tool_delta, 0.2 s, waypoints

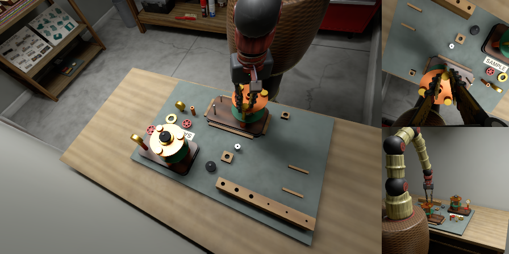R 82 484 349, -1 100 0, -100 -1 -1, 22. Base. Camera 668, -16 85 50, 98 19 0

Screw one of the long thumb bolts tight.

R500500500500500500515 B500500500
